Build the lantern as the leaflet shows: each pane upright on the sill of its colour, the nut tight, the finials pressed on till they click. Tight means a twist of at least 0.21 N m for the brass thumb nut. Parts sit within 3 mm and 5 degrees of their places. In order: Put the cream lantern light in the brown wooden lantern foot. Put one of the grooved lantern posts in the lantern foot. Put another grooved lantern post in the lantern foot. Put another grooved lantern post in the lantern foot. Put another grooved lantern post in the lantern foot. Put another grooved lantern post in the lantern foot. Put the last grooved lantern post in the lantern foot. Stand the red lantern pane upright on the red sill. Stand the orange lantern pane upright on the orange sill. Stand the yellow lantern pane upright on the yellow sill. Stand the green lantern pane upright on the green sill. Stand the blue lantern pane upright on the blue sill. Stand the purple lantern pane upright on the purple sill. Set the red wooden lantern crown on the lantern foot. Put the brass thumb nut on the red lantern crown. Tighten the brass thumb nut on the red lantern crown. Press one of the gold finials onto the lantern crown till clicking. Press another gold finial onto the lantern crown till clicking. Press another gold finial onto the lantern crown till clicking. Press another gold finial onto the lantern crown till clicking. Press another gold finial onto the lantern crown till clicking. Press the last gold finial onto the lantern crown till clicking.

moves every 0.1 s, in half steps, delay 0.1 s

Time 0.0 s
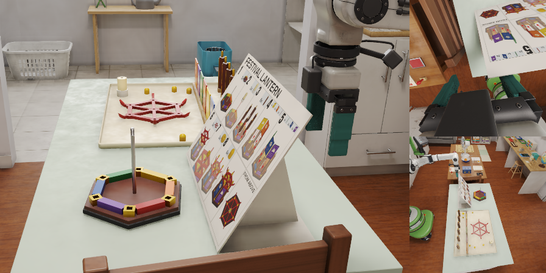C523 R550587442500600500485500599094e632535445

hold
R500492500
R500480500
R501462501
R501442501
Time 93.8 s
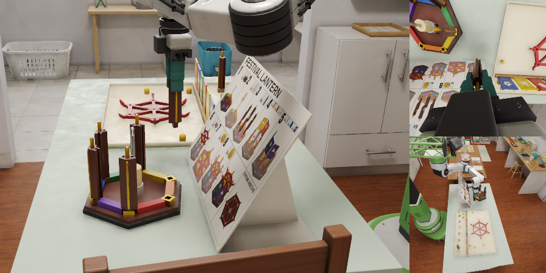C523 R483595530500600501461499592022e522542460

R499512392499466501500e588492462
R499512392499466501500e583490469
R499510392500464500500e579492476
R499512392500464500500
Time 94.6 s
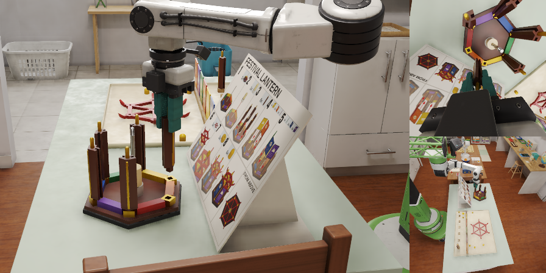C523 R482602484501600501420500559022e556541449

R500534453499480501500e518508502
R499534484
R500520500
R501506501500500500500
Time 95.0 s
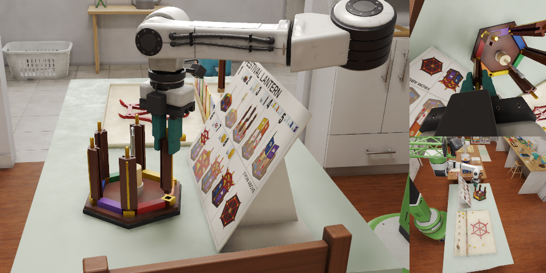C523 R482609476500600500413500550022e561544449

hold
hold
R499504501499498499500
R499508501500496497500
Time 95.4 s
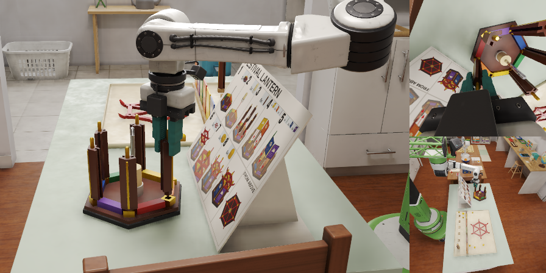C523 R482609476500600500413500549022e561544449

R500512500
R500514500500500500500
R500516500
R501518501
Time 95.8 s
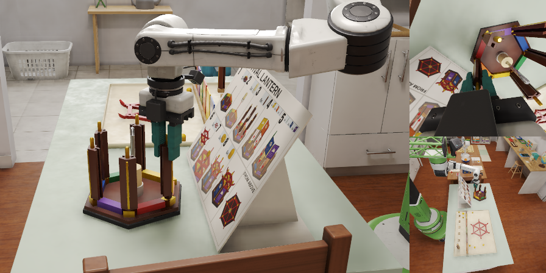C523 R482613476501600500412501548022e560546450

R500512500
hold
R500500500
hold
R500500500500500500517
hold
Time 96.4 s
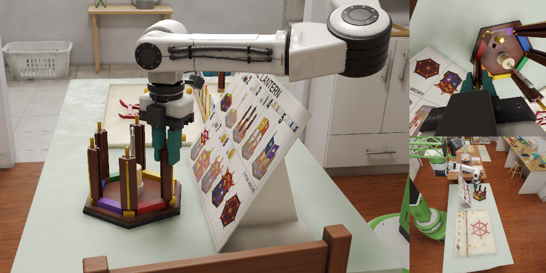C523 R482614476501600500412501548022e560547450

hold
hold
hold
hold
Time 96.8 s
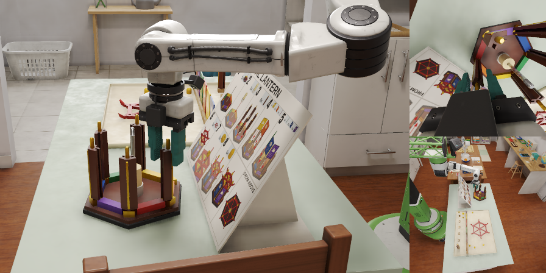C523 R482614476501600500412501548039e560547450

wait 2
R501482501
R501464501
R501446504500508500500
R502438514500516500500e495462486
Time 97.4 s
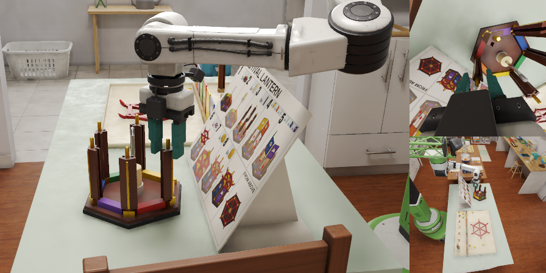C523 R482609476501600500413501549039e560545450

R506440536500526500500
R509452560500534500500
R514466580501538499500
R515478590501538499500
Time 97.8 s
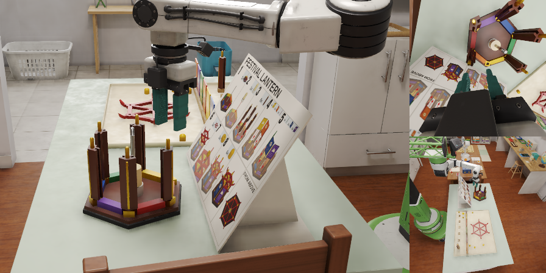C523 R484597488501600500427501569039e556538448

R517486598500540500500e453496505
R519492605500540500500e443498509
R518498608500538500500e433506516
R518502611501538499500e424514524
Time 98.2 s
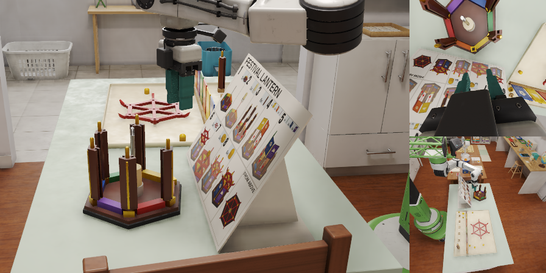C523 R488595507501600499447501585039e548538449

R520502613501538499500e417516531
R520502613501538499500e411518539
R520502613501536501500e405518550
R518502611501536501500
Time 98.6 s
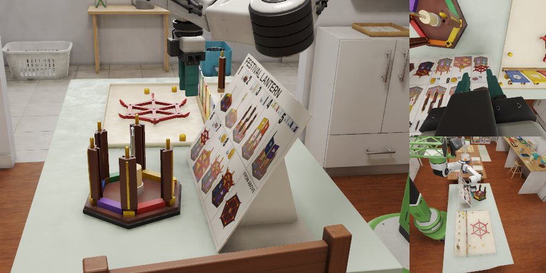C523 R492596534501600500476500597039e525542458

R518502611500538500500
R518502611501538499500
R520502613501538499500
R520502610500536500500e410510600
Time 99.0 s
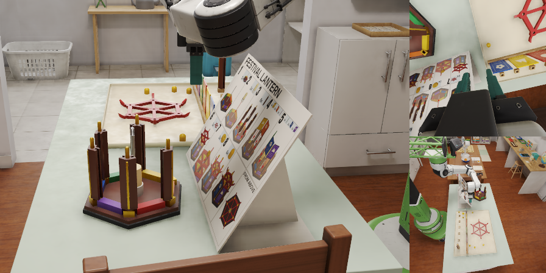C523 R496596555501600500501500600039e509545471

R520504613501536501500e417506607
R518502611501538501500e428506613
R518502611500538500500e436504619
R518502611500538500500e446500621
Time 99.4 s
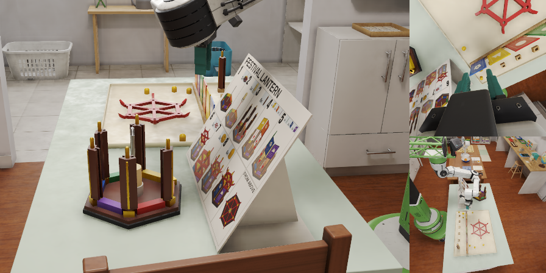C523 R500597582501600499532501595039e487547501

R520502613503538500500e458498620
R521502611503538500500e468496619
R520504610501538501500e477494619
R518502611501536501500e484490618
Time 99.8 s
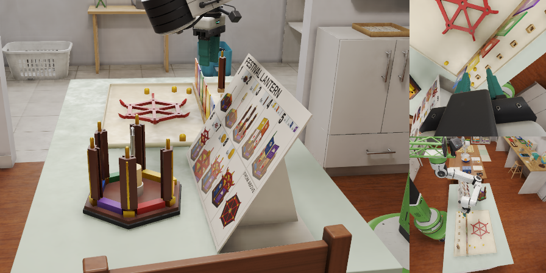C523 R505598606500600499557500582039e480546527

R518502611500536500500e491488614
R518502611501538499500e501486613
R518502611503538500500e508484609
R518502611501538501500e515482611
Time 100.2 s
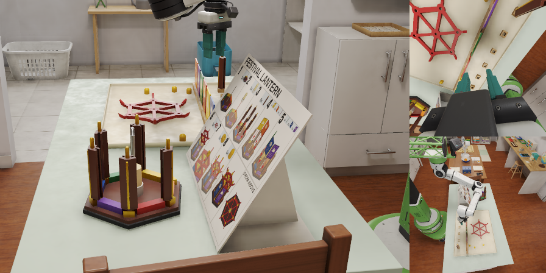C523 R508598627501600499575500566039e479544547

R518502611501538501500e521482606
R517502610503538500500e529482602
R517504610503538500500e536482600
R517506610501538501500e544482601
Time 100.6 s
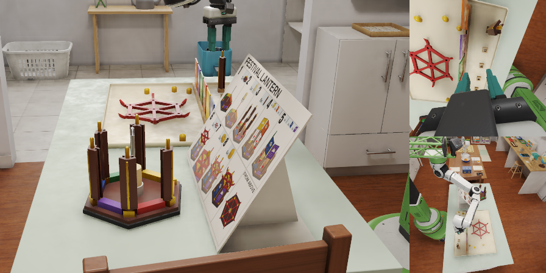C523 R513599653501600499592500539039e486539576

R516510603501536501500e547484590
R512512590501534501500e548486578
R506514563503526500500
R503514535503516500500
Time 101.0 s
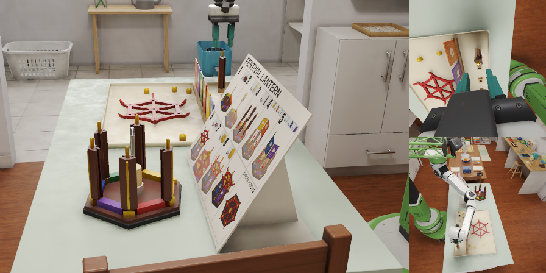C523 R517602672500600499599500515039e496537593

R498510513500508500500
R498504504
hold
hold
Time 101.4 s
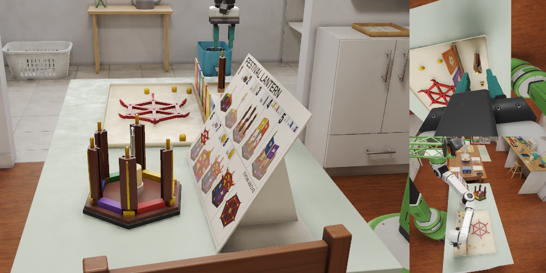C523 R517603674500600499599500512039e498537594

R497514500501500501500
R497532500503500500500
R500548500
R500556500
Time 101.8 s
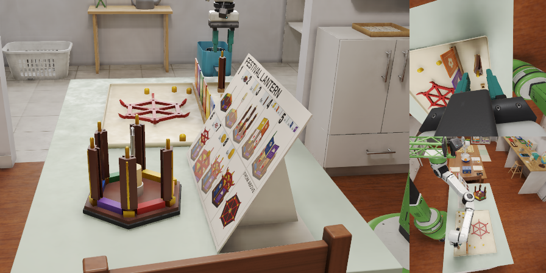C523 R516608674500600500599500512039e498539594

R500550500
R499540499
R500520500501500501500
hold
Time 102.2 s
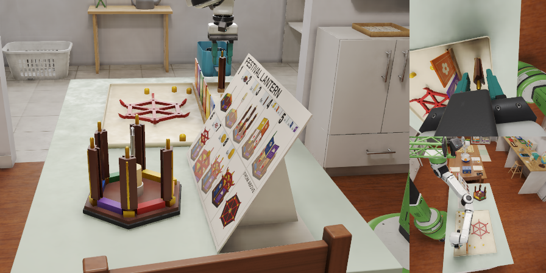C523 R516618674500600500599500512039e500544594

hold
R500500500500500500461
hold
hold
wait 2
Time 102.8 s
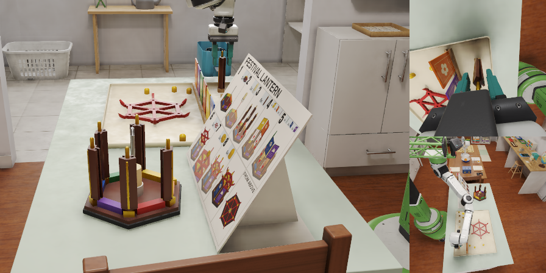C523 R516618674500600501599500512039e501545594

hold
hold
hold
hold
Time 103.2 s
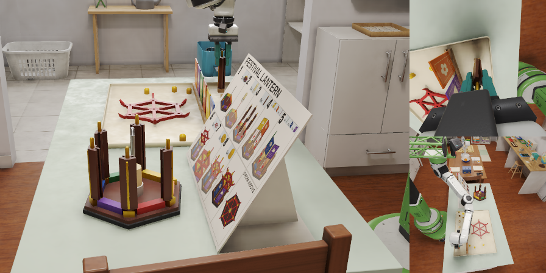C523 R516618674500600501599500512022e501545594

hold
R500484500
R500466500500498500500e490478501
R499450499500488500500
R499442496500478500500
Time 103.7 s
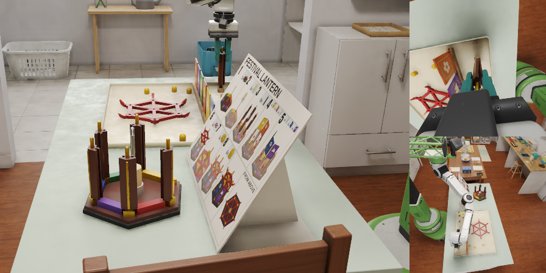C523 R516612674500600501599500515022e499541594

R498436491500470500500
R495434488500464500500
R492438483499462499500
R491442476499462499500e477476481
